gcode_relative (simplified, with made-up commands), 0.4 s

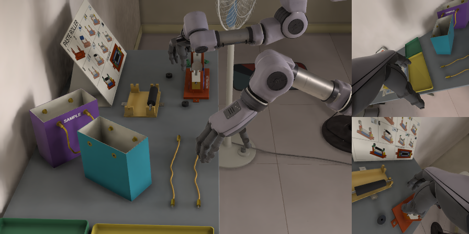R 379 -360 150, 0 -1 -100, 29 -96 1, 48, tips 15 15 125, 23 78 126, 5 78 126, -11 40 66, -27 38 59. L 400 320 287, 0 0 -100, -100 0 0, 96, tips 15 12 123, 26 -105 124, 5 -106 125, -16 -106 122, -40 -102 103. Base. Camera 672 1234 1041, -14 -81 -57, -98 19 -3

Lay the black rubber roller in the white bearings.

T1 G91 G1 X30.5 Y5.3 Z-7.8 A0.2 B0.1 C15.5 S48.2
